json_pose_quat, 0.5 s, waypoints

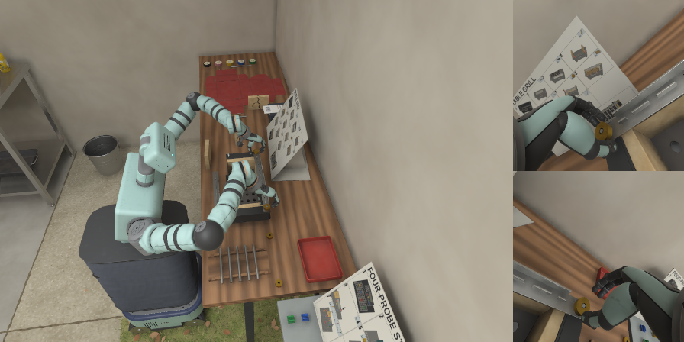R 577 -112 1018, 0 0 -100, 95 -31 0, 33, tips 12 17 105, 20 62 105, 5 62 105. L 575 229 991, 0 0 -100, -98 -20 0, 36, tips 15 -15 105, 20 -63 105, 4 -64 105. Base. Camera 433 -903 2026, 9 69 -72, 99 -13 0
{"right": {"position": [0.577, -0.112, 1.018], "rotation": [0.001, -0.811, -0.586, 0.000], "gripper": 0.033, "thumb": [0.012, 0.017, 0.105], "index": [0.020, 0.062, 0.105], "middle": [0.005, 0.062, 0.105]}, "left": {"position": [0.575, 0.229, 0.991], "rotation": [0.002, -0.773, 0.634, 0.000], "gripper": 0.036, "thumb": [0.015, -0.015, 0.105], "index": [0.020, -0.063, 0.105], "middle": [0.004, -0.064, 0.105]}, "base": [0.000, 0.000, 0.000]}

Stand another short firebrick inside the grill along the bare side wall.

{"right": {"position": [0.576, -0.112, 1.019], "thumb": [0.013, 0.017, 0.105]}, "left": {"position": [0.575, 0.230, 1.016], "rotation": [0.001, -0.773, 0.634, 0.000], "gripper": 0.033, "thumb": [0.013, -0.017, 0.105], "index": [0.020, -0.062, 0.105], "middle": [0.005, -0.062, 0.105]}}
